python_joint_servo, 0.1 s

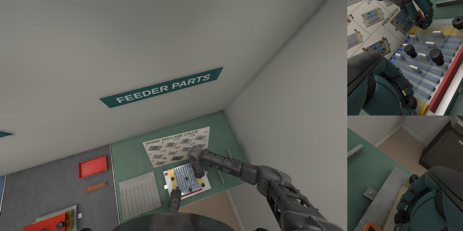R joints 19 31 -81 86 55 -87 -138, 166 -170 60, -1 0 -100, -96 -29 0, 19, tips 15 29 125, 24 63 126, 7 64 126, -10 40 66. L joints -44 9 -51 85 -83 -42 88, 17 -22 61, 1 0 -100, -97 22 -1, 20, tips 15 -28 125, 24 -63 126, 6 -63 125, -10 -40 66. Torso joints 734. Base. Head 0 69. Camera 216 0 992, 36 0 -93, 0 -100 0
right.servo_j([0.327, 0.548, -1.414, 1.501, 0.960, -1.510, -2.405])
right.gripper.move(0.019)
right.move_thumb(0.015, 0.029, 0.125)
right.move_index(0.024, 0.063, 0.126)
right.move_middle(0.007, 0.064, 0.126)
right.move_ring(-0.010, 0.040, 0.066)
left.servo_j([-0.760, 0.156, -0.896, 1.483, -1.453, -0.729, 1.542])
left.gripper.move(0.020)
left.move_thumb(0.015, -0.028, 0.125)
left.move_index(0.024, -0.063, 0.126)
left.move_middle(0.006, -0.063, 0.125)
left.move_ring(-0.010, -0.040, 0.066)
torso.move(0.734)
base.move(0.000, 0.000, 0.000)
head.move(0.000, 1.201)

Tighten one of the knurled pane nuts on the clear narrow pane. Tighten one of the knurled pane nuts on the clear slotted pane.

right.servo_j([0.327, 0.547, -1.414, 1.500, 0.960, -1.510, -2.405])
right.gripper.move(0.004)
right.move_thumb(0.016, 0.038, 0.122)
right.move_index(0.023, 0.061, 0.124)
right.move_middle(0.006, 0.061, 0.124)
right.move_ring(-0.010, 0.040, 0.064)
left.gripper.move(0.004)
left.move_thumb(0.015, -0.034, 0.124)
left.move_index(0.023, -0.057, 0.125)
left.move_middle(0.006, -0.061, 0.124)
left.move_ring(-0.010, -0.040, 0.067)
head.move(0.002, 1.198)
